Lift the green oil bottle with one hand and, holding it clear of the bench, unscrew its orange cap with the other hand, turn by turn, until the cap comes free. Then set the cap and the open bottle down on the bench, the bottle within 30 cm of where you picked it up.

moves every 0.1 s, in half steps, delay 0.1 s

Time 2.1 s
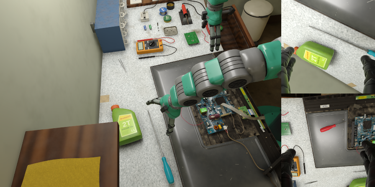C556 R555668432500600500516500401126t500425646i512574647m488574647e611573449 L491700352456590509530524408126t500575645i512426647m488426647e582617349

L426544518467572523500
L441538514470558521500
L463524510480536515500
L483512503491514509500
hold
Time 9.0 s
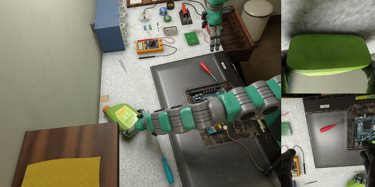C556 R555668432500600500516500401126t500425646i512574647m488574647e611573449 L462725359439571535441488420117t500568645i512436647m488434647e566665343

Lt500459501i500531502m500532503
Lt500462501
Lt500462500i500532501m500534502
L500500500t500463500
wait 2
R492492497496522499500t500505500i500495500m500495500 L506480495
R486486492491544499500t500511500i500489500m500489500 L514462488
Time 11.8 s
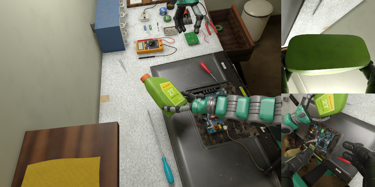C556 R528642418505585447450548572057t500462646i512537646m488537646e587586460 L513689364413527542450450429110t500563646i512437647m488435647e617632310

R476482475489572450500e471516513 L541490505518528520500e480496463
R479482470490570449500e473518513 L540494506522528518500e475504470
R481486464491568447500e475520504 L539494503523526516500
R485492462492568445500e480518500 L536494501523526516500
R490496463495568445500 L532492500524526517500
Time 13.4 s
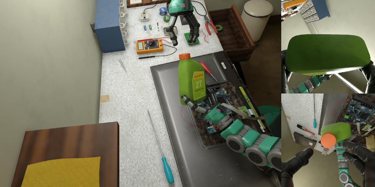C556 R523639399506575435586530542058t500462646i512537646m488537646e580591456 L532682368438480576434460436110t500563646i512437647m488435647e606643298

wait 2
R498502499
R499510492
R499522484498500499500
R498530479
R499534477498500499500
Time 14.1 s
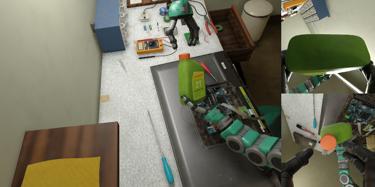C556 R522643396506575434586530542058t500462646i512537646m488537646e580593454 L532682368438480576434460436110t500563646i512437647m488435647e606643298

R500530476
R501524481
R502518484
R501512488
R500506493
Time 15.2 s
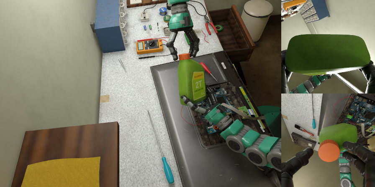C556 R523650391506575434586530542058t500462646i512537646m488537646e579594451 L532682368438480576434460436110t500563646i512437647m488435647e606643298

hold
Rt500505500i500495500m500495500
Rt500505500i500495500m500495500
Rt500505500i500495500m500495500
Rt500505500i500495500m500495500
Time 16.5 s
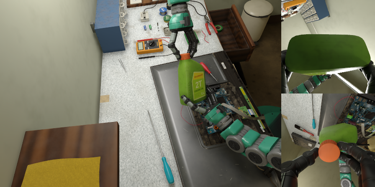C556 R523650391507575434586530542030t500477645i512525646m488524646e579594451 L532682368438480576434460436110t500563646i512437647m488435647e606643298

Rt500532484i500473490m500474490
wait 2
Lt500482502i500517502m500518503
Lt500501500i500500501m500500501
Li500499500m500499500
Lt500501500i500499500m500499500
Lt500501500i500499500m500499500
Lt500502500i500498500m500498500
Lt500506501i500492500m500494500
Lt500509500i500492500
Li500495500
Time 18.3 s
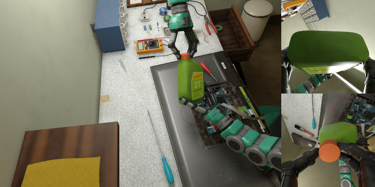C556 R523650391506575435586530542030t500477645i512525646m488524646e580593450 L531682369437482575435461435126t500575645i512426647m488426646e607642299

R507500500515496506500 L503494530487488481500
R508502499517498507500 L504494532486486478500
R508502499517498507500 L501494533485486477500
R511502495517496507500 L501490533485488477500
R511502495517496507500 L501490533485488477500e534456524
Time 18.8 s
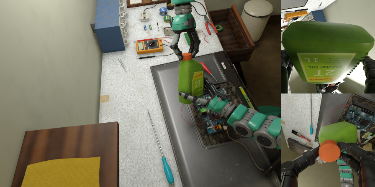C556 R525650391503584446583528549030t500477645i512525646m488524646e584589444 L532681377426502568436464432126t500575645i512426647m488426646e616630304

R512504494519498508500 L498490530486488475500e534460524
R511506495519498508500 L500490532487490473500
R512506497517496507500 L500488532487490473500
R512508497517496507500 L501490530485490472500
R511508495517498507500 L500490527487492476500
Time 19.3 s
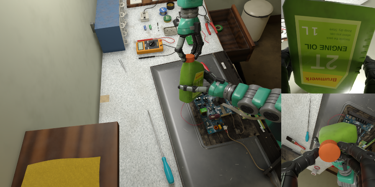C556 R528652390499592461579525556030t500477645i512525646m488524646e589584435 L531679385423527558436470429126t500575645i512426647m488426646e622618313

R507508493514498505500 L498494520490494480500
R504504498509500504500 L498494513493494485500
Rt500531485i500473489
hold
R500500500
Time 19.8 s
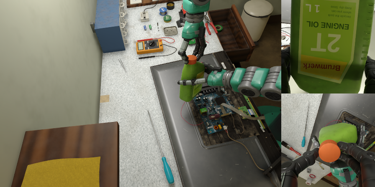C556 R529654389495595469578523558030t500477645i512525646m488524646e592583431 L532678389425540552436474428126t500575645i512426647m488426646e621609321

hold
Lt500494500i500505500m500505500
hold
Lt500495500m500505500
Lt500496500i500504499m500505500
Li500504500m500505500
Lt500497500i500504500m500505500
Lt500497500i500505500m500504500
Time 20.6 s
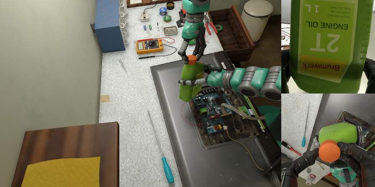C556 R529654389495595469578523558030t500477645i512525646m488524646e592583431 L531678389425540552436474428114t500566646i512435647m488436647e621609321

Lt500497500m500499500
Lt500497500i500501500
Lt500497500i500499500
Lt500497500
Lt500497500
Lt500495501i500507501m500506501
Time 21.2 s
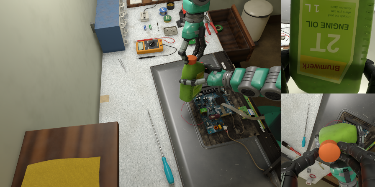C556 R529654389495595469578523558030t500477645i512525646m488524646e592583431 L531678388425540552436474428108t500561646i512436646m488435647e621609321

Lt500480502i500519503m500518503
Lt500466500i500530502m500529502
Lt500462499i500532502m500529502
Lt500462498i500532501
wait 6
L502498501
hold
hold
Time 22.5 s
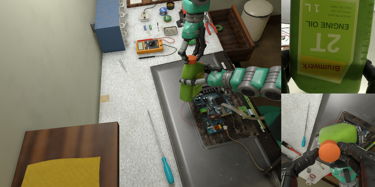C556 R529654389495595469578523558030t500477645i512525646m488524646e592583431 L532678389425540552436474428104t500559646i512438647m488439647e621609321

L500500500
hold
Rt500519498i500487500m500486499
Ri500485499m500485499
Ri500484498m500484498
Ri500483497m500483497
Rt500520496i500484498m500484497
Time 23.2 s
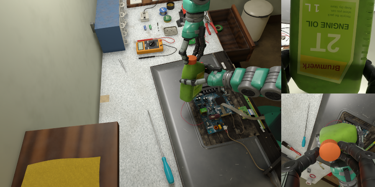C556 R529653389495595469578523558031t500477649i512526650m488525649e592583432 L532678389425540552436474428104t500559646i512438647m488439647e621609321

Ri500485498
Rt500520496i500485498m500484498
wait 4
Rt500526490i500478492m500477492
Rt500538481i500468487m500468487
Rt500547472i500460482m500460481
Rm500461482
Ri500461483
hold
R501506498500498500500
R501506498500488503500
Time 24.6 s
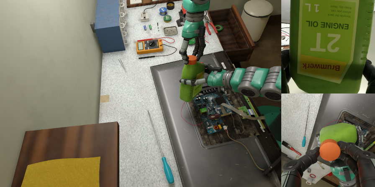C556 R529653389495595469578523558030t500478649i512525650m488525650e592583432 L532678389425540552436474428103t500559646i512438647m488439647e621609321

R501506498503478507500
R500506497503474510500
R501506498501472508500
R501506498501470508500
R501506498503468510500
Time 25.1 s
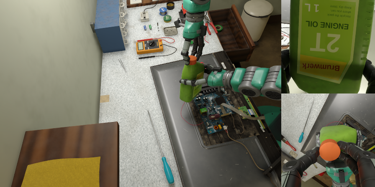C556 R529653389495595469562527573030t500478649i512526650m488524650e592583431 L531678388424540551437473427104t500559646i512438647m488439647e621607324

R501504498502468511500
R500504500503470510500
R500504500501480506500
R500506500
hold
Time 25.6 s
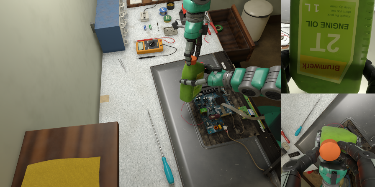C556 R529653389495595469547530583030t500478649i512525650m488525650e592583431 L531678388424540552437474427104t500559646i512438647m488439647e621608322

hold
R501506498501476508500
R501504498503452517500
R501504498504434522500
R501504498504422525500
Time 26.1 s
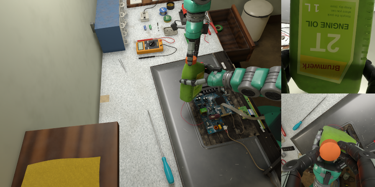C556 R529653389494595469517531594030t500478649i512526650m488525650e593582431 L531678388425540552436475428104t500559646i512438647m488439647e621609321

R503504500506412529500
R503504500506404533500
R503504500506400533500
R503506500506400533500
R501506498506398533500
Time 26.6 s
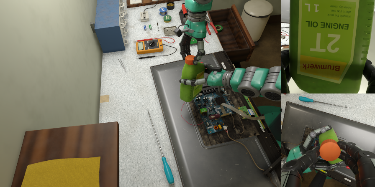C556 R530653389493595469432518571030t500478649i512526650m488525650e594581431 L531678389425541553436475428104t500559646i512438647m488439647e621610321

R501506498506398533500
R501506498506398533500
R501504498506400533500
R501504498504400535500
R498506499504400535500
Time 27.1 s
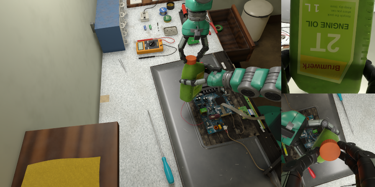C556 R530653390493594467402488487030t500478649i512525650m488525650e595581432 L531678388425540553436475428104t500559646i512438647m488439647e621610320

R498504499506398533500
R498504499506398533500
R498504499506398533500
R500504497506398533500
R498506496503400534500
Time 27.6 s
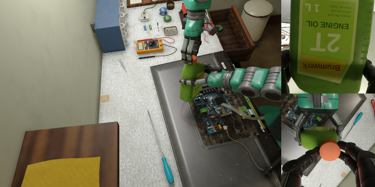C556 R530653390494594467460468414030t500478649i512525650m488525650e594582433 L531678388425540553436475428104t500559646i512438647m488439647e621610321

R500506497503400534500
R500504497506400533500e493514503
R500504497506398533500e492516501
R500506497504392535500
R499504494504396535500
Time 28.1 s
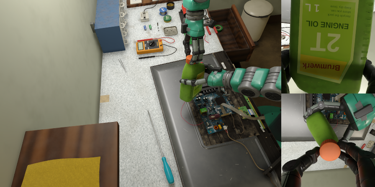C556 R529653390496594467554475420030t500478649i512526650m488525650e592584434 L532678388425540552436475428104t500559646i512438647m488439647e621609321

R499504494504400532500 Le501502498
R501504496504398532500
R501504496506398533500
R501506496505406531500
R501506498502440518500
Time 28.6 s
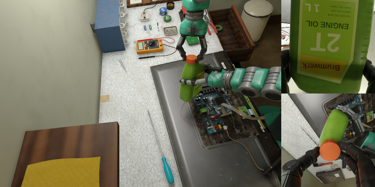C556 R529652390496595469600503496030t500478649i512526650m488525650e591586434 L532678389425540553436475428104t500559646i512438647m488439647e622610320

hold
R502506497500496500500
hold
Rt500536483i500469489m500469489
R501506498t500513496i500489497m500489497
Rt500499500i500501500m500501500
Rt500499500i500501500m500501500
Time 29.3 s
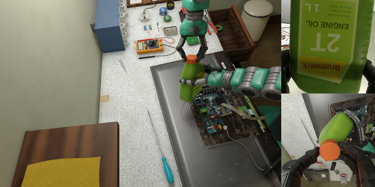C556 R529652390496595469600506505032t500477649i512527650m488526650e591586434 L532678389425540552436474428104t500559646i512438647m488439647e622610320

Rt500499500i500501500m500501500
Rt500499500i500502500m500502500
Rt500495499i500503499m500503499
Rt500493496i500505497m500505497
Rt500490496i500507497m500507497
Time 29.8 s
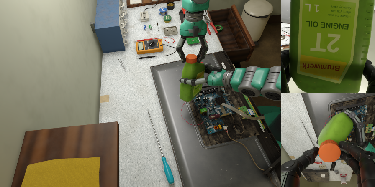C556 R529653390496595469600506505041t500471648i512530649m488529649e591586434 L532678389425540552436474428104t500559646i512438647m488439647e622610321

Rt500491498i500508498m500508498
Rt500495499i500504499m500504499
Ri500500499
Rm500499500
Rt500501500i500499500m500499500
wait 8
R500500500500506497500
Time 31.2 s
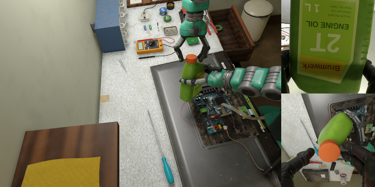C556 R529653390496595469600506505053t500465645i512535647m488535647e591586434 L532678389425540552436474428104t500559646i512438647m488439647e622610321

R502498501498542489500
R504498501496580478500
R504498501495596469500
R502500501494598467500
R500498500496598468500
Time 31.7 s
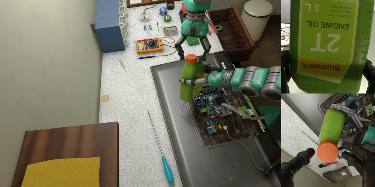C556 R530653390495595468585487450053t500465645i512535647m488535647e593584433 L532678389425540552436474428104t500559646i512438647m488439647e622610321

R498498499496600468500
R498498499494600467500
R500500500494598467500
R501500498496598468500
R502500501496600468500
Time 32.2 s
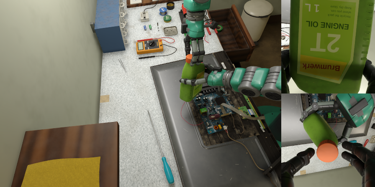C556 R530653390495594468505468405053t500465645i512535647m488535647e593583433 L532678389425540552436474428104t500559646i512438647m488439647e622610321

R502500501494600467500
R500500500494600467500
R501500498496598465500
R501500498494598467500
R500500500494600467500
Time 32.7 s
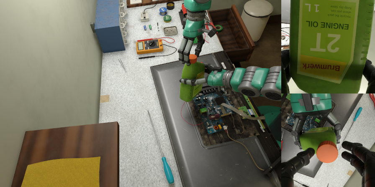C556 R530653390495595468420477445053t500465645i512535647m488535647e593582432 L532678389425540552436474428104t500559646i512438647m488439647e622610321

R500500500495592469500
R500500500497558480500
hold
hold
hold
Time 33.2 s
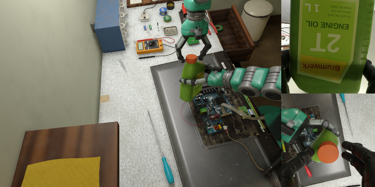C556 R530653390494595468400493496053t500465645i512535647m488535647e593582432 L532678389425540552436474428104t500559646i512438647m488439647e622610321

R502502501t500506500i500494500m500494500
R502502504t500511500i500489500m500488500
R502500504t500512500i500488500m500488500
Rt500505499i500496499m500496499
Rt500515495i500489497m500489496
Rt500526489i500480493m500479492
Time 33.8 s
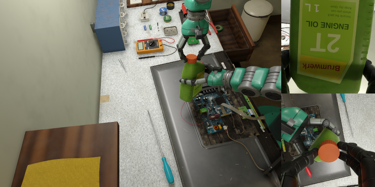C556 R530653390494595468400493496032t500475645i512525646m488525646e594582433 L532678389425540552436474428104t500559646i512438647m488439647e622610321

Rt500532485i500475491m500474490
R500500500500496500500
R500500500501474508500t500531485i500475491m500474490
R502498501503450520500
R502498501505424528500
R500498500506406533500
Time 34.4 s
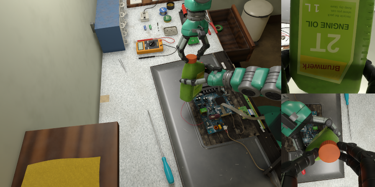C556 R530653390494595468406483470031t500476644i512524646m488524646e595581432 L532678389425540552436474428104t500559646i512438647m488439647e622609321

R499498502504398535500
R499498502506396536500
R499498502505394538500
R500498500505394538500
R500498500505396538500
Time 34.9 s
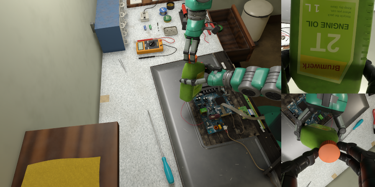C556 R530653391493594466480466408030t500477644i512524646m488524646e595581433 L532678389425540552436474428104t500559646i512438647m488439647e622609321

R498498499505396538500
R497498500504396535500
R500498500506396536500
R502494501505396538500
R500490503503396537500
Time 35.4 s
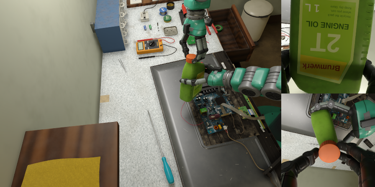C556 R530652390494594466574481435030t500477644i512524646m488524646e594581434 L532678388425540552436474428104t500559646i512438647m488439647e622609321

R499492504504396535500
R500494503506404533500e495510507
R502496501504440522500
R500500503500476510500
R500498500499494502500
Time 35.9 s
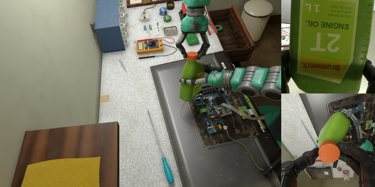C556 R530651391495594465600507504030t500477644i512524646m488524646e593582435 L532678389425540552436474428104t500559646i512438647m488439647e622609321

hold
R500498500
R500488503
R499480509500502500500
R487484518500512500500
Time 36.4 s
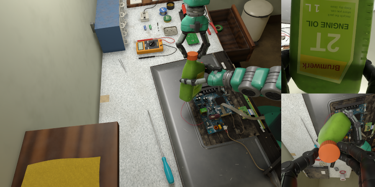C556 R530649392495594465600507505030t500477644i512524646m488524646e593582436 L532678389425540552436474428104t500559646i512438647m488439647e622609321

R474500526500522497500 L496500499
R458528531500536497500 L476502493503498500500
R444554534500546497500 L453504486506498499500e484544484
R444560531500546497500 L441510483507496500500e480550490
R451556524500540497500 L436510476509492501500e465520512
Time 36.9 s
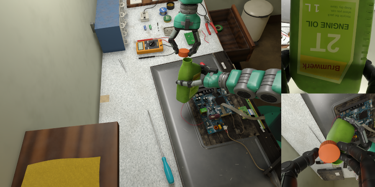C556 R520655399488594467597504476030t500477644i512524646m488524646e588587439 L525679387425539553436476427104t500559646i512438647m488439647e619618318

R451556524500538500500 L431510476508492499500
R444564527498544499500 L418512471510492500500
R437572529498550499500 L406514470512492501500
R435576530501552498500 L404514469512492501500
R436578531501552498500i500474490 L404510469512492501500
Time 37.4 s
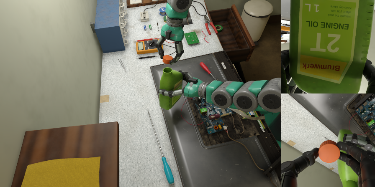C556 R504672407478594474579501439030t500477644i512524646m488524646e579599440 L503682380422535552440484421104t500559646i512438647m488439647e601617329

R435580530498552499500 L403512467512490501500
R437582529498550499500 L404514469512490501500
R437588529500550497500 L403512470513490502500
R439582527500550500500 L406514470513490502500
R443584525500546500500 L409514469513490502500
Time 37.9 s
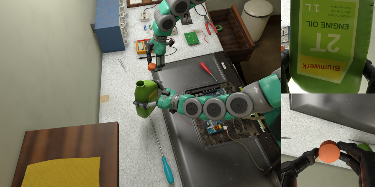C556 R487693416472595485543499410030t500477644i512524646m488524646e566620440 L477685372419530551445493417104t500559646i512438647m488439647e583629335

R447580523500542500500 L413516470513490502500
R458584521498534499500 L421530476512490501500
R471582513500524500500 L434544480509492501500
R483578507502514501500 L456562486506494502500
R492570501500506503500 L480572493
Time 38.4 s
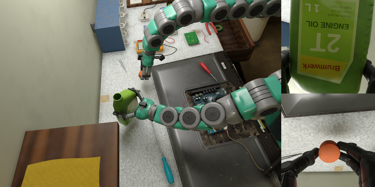C556 R476715421471595495513498401030t500477644i512524646m488524646e557643439 L456694365417526549450502413104t500559646i512438647m488439647e571651335

R496552502 L494556501503498502500
R499534502 L499540502
R500522500 L500524500
R501516498 L500516500e500518510
R501510498
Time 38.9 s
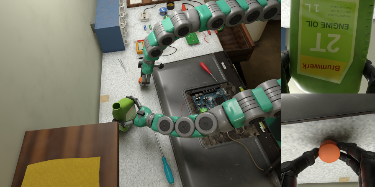C556 R475726421469595495512499401030t500477644i512524646m488524646e557647439 L455705364416524548451503413104t500559646i512438647m488439647e570660336

L499502502
R502502501
hold
R500500500 L500500500
hold
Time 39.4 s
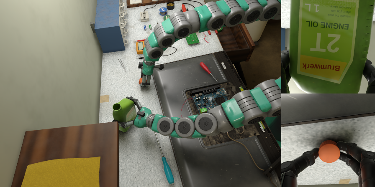C556 R475727422469595495512499401030t500477644i512524646m488524646e557647439 L454706365416524548451502413104t500559646i512438647m488439647e570661337

Rt500518494i500485496m500485496 Lt500479501i500518502m500516502
Rt500502500i500498500m500498500 Lt500498500i500502500m500502500
Rt500499500i500501500m500501500 Lt500501500i500499500m500499500
Rt500499500i500501500m500501500 Lt500501500i500499500m500499500
Rt500499499i500502499m500502499 Lt500501501i500498501m500499501
Rt500498500i500502500m500502500 Lt500501501i500498501m500498501
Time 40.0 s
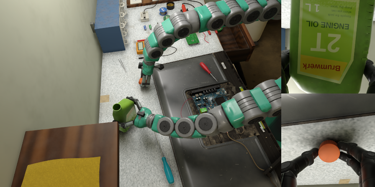C556 R475727421469595495512499401035t500474645i512526647m488527647e557647439 L454706365416524548451502413109t500563645i512436646m488436647e570661337

Rt500492500i500508500m500508500 Lt500508500i500493500m500492500
Rt500492500 Lt500513500i500492500m500489500
Rt500494500m500505500 L500500500t500510500m500493500
Ri500502500 Lm500498500
Rt500499501
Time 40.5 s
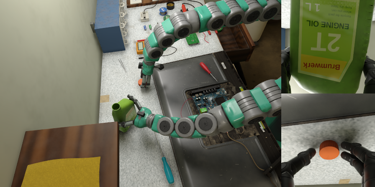C556 R475727421469595495512499401051t500466645i512534646m488534646e557647439 L454706365416524548451502413126t500575646i512426647m488425647e570661337

hold
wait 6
R502496501 L505498496
R502486501 L516496492
R503474500 L529490484
R504464501 L539486476
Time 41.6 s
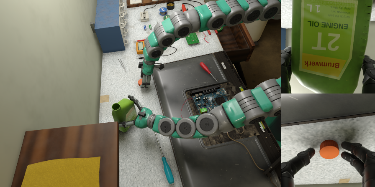C556 R475725422469595495512498401051t500465646i512534646m488534646e557645439 L457705364416524548451502413126t500575646i512426647m488426647e572657335

R508454503 L545482475
R510442503 L548478470
R516434502 L553466471
R522428503 L559456469
R524428505 L556450469
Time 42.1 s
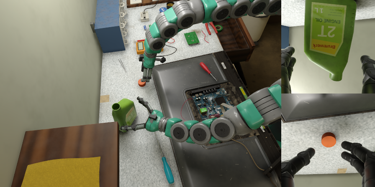C556 R479711422469595495512498401051t500465646i512534646m488534646e562630439 L470699356415524547452502412126t500575646i512426647m488426647e582643327

R520442502 L547458475
R513460502 L531466480
R504480501
L503498495
R500502500
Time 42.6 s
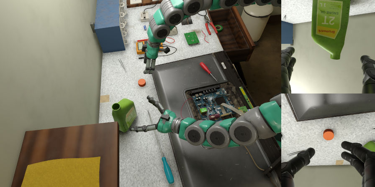C556 R482699423469595495512498401051t500465646i512534646m488534646e565622439 L479690352415524548451502413126t500575646i512426647m488426647e587634321

hold
L500500500
hold
hold
hold
